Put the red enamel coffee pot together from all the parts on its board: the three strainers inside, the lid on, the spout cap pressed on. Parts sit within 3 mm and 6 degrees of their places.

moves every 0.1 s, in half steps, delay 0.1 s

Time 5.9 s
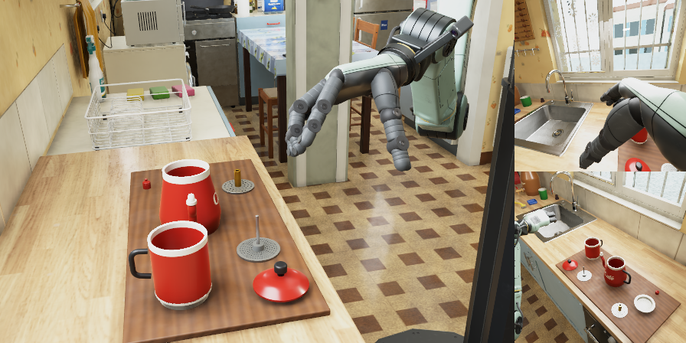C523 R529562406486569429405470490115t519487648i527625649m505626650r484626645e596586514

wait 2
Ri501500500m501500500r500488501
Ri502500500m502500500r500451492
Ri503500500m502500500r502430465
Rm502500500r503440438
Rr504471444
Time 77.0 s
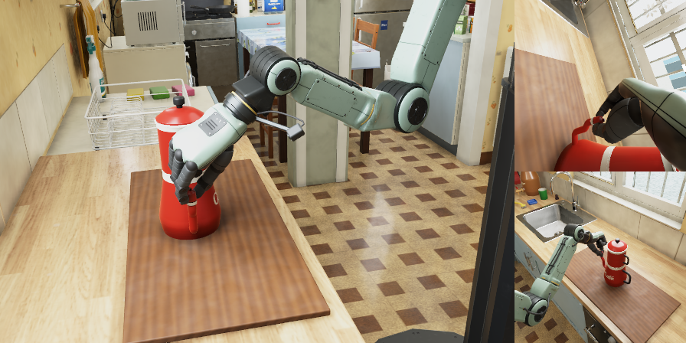C523 R468601458466590526428492431002t518541648i521572649m508554576r486552567e572580512

R499514502
hold
hold
hold
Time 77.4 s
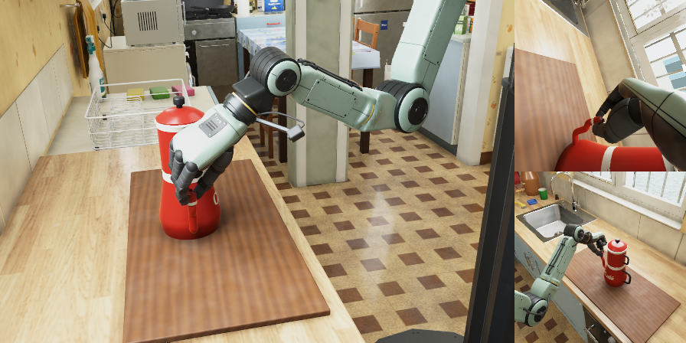C523 R468601458466590525428492431002t517541648i521572649m508554576r486552567e572580513

R500506500
R500502500t504516495i502486495
R500500500t502505499i501495499
Rt500499500i500501500
R500502500
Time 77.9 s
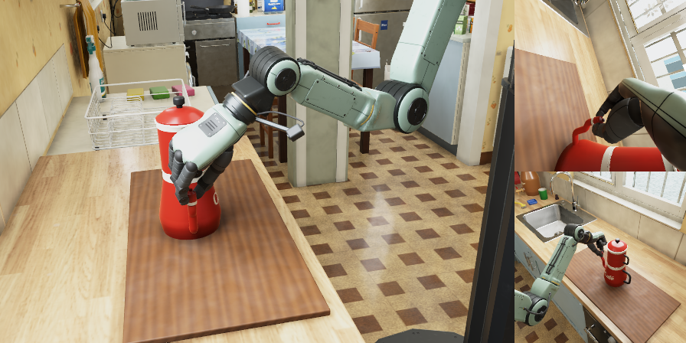C523 R468601458466590526428493431003t518541648i521572649m508554576r486552567e572580512

hold
Rt500499500i500501500
Rt500497500i499502500
Rt501492500i499507500m500499503r500498503
Rt502493500i499507500m500497505r500497507
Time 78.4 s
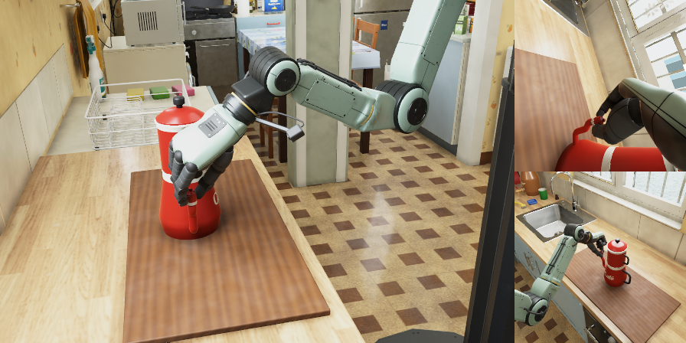C523 R468602458466591526428493431007t517538648i521575650m508554576r486552567e572580512

Rm500499509r500497508
Ri500501500m500500505r500498508
Rm500500503r500499506
Rm500500503
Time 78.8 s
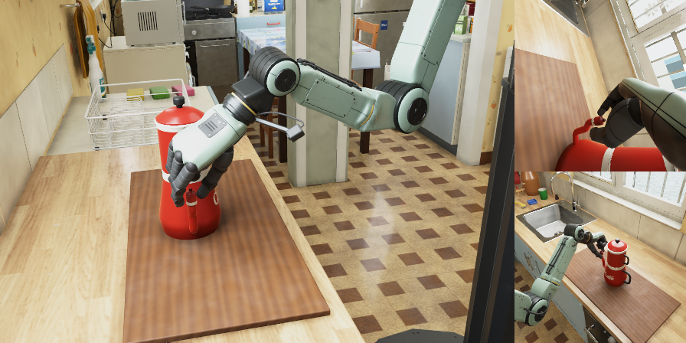C523 R468602458466591526428493431016t519532648i520582650m508552584r487549576e572580512

hold
Rm500500503
R500498500m500500503
R500486500
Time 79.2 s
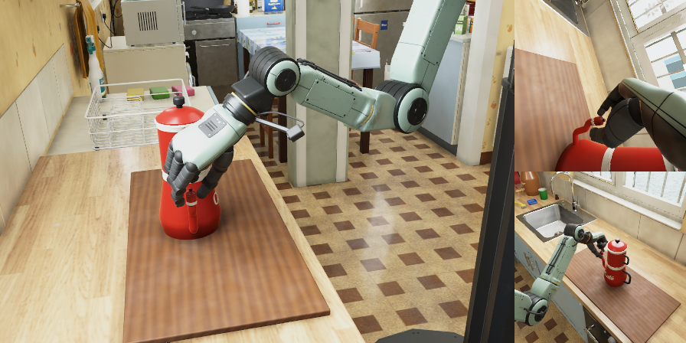C523 R468601458466591526428493431016t519531648i521581650m508552587r487548579e572580512

R502468499t500497500i499503500m500501502
R514446494t501493500i499507500
R529430488t500491500i499509500
R543434482
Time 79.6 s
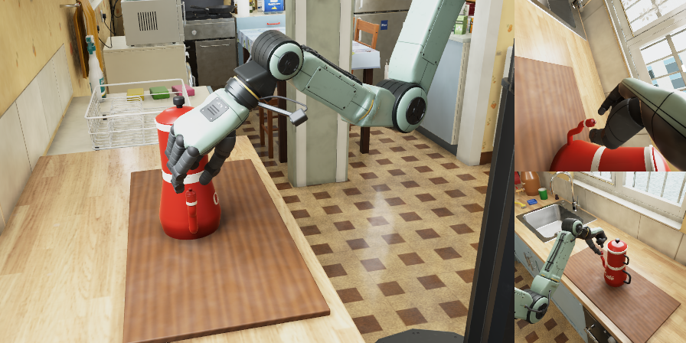C523 R470592457466591525428492431023t519527649i520586650m508552589r487548579e571580511

R551450478t500496500
R542472479
R527490487
R514500496
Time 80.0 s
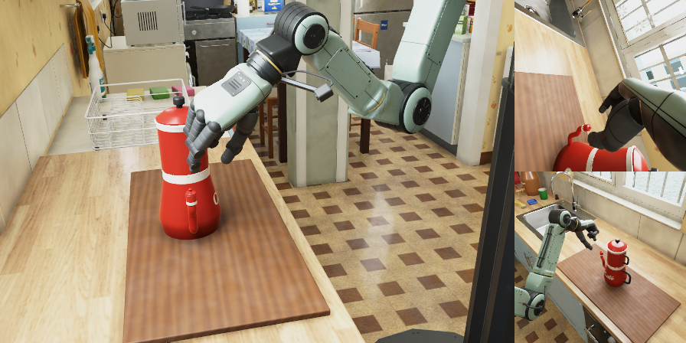C523 R479583453466590526428492431031t519522648i519591650m508552589r487548579e572579508

R504500499
hold
hold
hold
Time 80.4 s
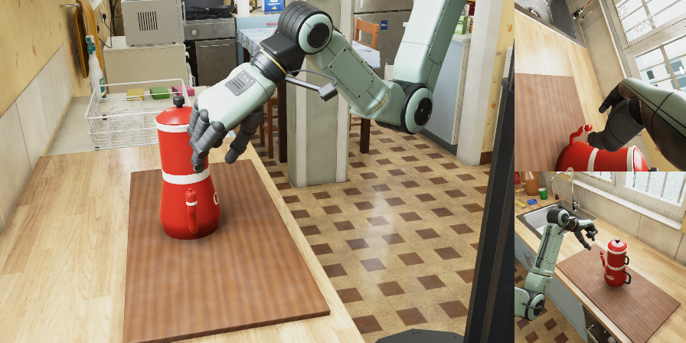C523 R480583452466591526428493431031t519522648i519591650m508552589r487548579e573579508

hold
hold
hold
hold
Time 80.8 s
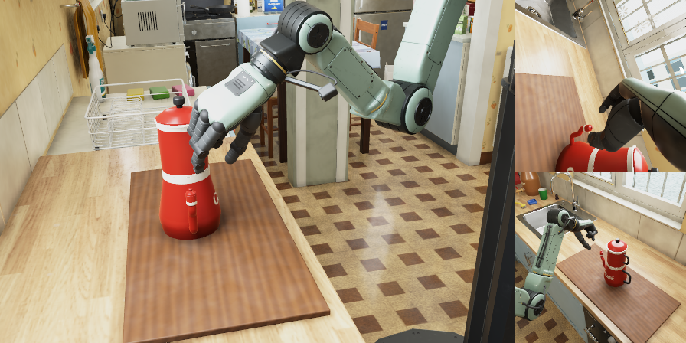C523 R480583452466591526428493431031t519522648i519591650m508552589r487548579e573579507

hold
hold
hold
hold
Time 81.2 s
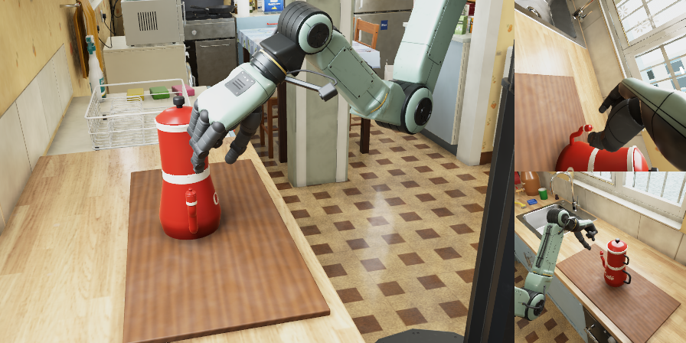C523 R480583452466591526428493431031t519522648i519591650m508552589r487548579e573579507

done
